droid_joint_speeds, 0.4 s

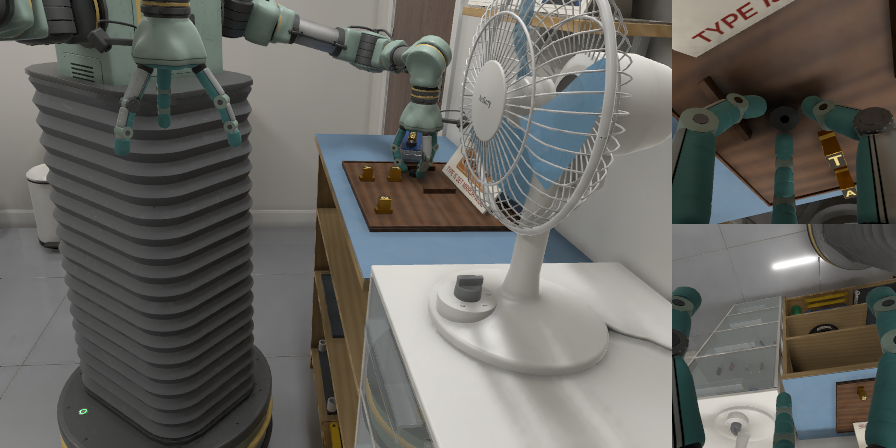R joints 99 54 -80 126 -120 126 120, 384 -240 199, 0 0 -100, 0 100 0, 142, tips 0 -82 147, 71 41 147, -71 41 147. L joints 64 56 -65 100 -143 117 -44, 484 349 29, 0 0 -100, 71 -70 0, 36, tips 0 26 147, 23 -13 147, -23 -13 147. Torso joints 360. Base. Camera 950 -710 391, -49 77 -41, 83 55 5

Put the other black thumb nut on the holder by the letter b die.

[0.00, 0.00, 0.00, 0.00, 0.00, 0.00, 0.00, 0.00, 0.000, 0.000, 0.000, 0.000, 0.000, 0.000, 0.000, 0.000, 0.000, 0.00, 0.00, 0.00, 0.00, 0.00, -0.01, 0.00, 0.81, 0.000, -0.014, 0.000, -0.013, 0.005, 0.000, 0.011, 0.004, 0.000, 0.000, 0.000, 0.000, 0.000]
